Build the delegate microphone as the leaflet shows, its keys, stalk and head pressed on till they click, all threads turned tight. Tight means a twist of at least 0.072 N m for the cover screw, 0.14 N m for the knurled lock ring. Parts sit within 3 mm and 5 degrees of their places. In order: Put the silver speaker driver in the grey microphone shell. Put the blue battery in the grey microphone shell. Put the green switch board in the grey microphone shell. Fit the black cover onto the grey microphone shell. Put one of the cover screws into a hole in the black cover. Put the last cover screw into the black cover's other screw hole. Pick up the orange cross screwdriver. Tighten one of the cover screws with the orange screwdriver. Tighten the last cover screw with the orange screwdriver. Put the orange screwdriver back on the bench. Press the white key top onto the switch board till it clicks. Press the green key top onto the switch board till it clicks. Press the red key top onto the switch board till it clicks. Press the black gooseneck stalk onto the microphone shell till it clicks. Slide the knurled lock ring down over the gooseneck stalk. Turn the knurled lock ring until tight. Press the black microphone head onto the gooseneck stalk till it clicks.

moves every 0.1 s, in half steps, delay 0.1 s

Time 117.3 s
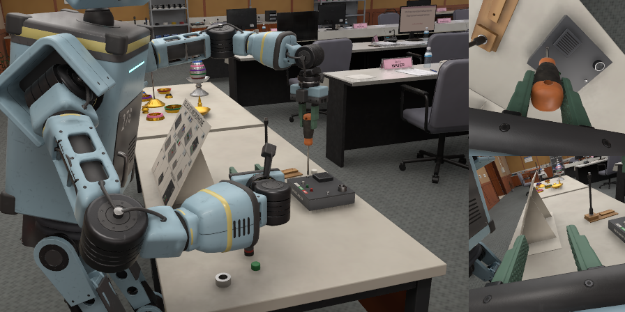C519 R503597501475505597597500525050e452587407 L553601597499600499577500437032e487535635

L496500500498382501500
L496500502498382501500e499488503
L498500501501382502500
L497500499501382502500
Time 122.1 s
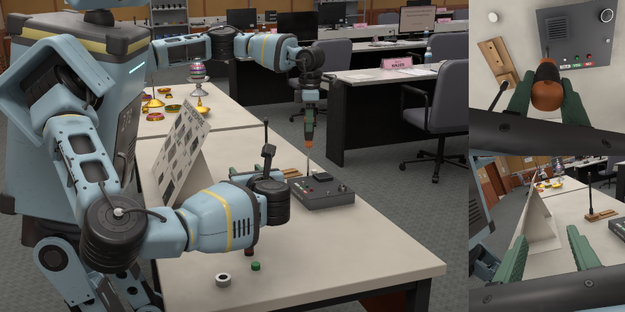C519 R503597501475505597597500525050e452587407 L553603596498600501493501400032e488537634

L501496502500480500500
L501492502500454500500
L501490502500428500500
L499494503500404500500
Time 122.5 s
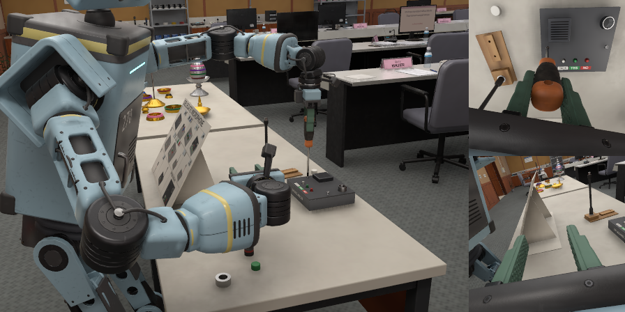C519 R503597501475505597597500525050e452587407 L553602596498600500511501401032e488537634

L497498503498388501500e495488504
L497500503498382501500
L499500503500382500500
L496502502500382500500
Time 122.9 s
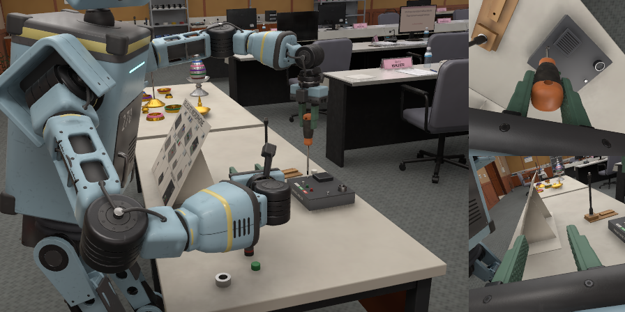C519 R503597501475505597597500525050e452587407 L553601597498600499578500437032e487535635

L498500501500382500500
L497500499498382501500e497488503
L497500499498382501500
L497500499500382500500
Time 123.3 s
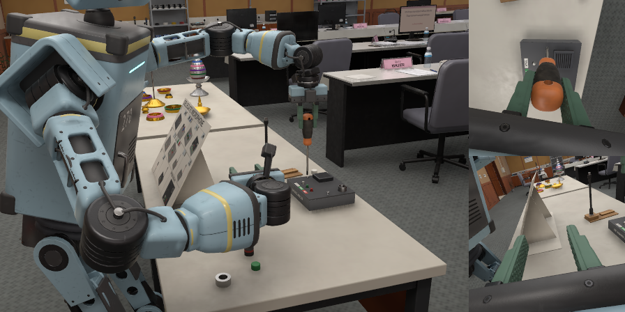C519 R503597501475505597597500525050e452587407 L553602597499600498598501519032e487533635

L497498499500382500500
L497500499498382501500e498486496
L499500498498380501500
L501498497500380500500
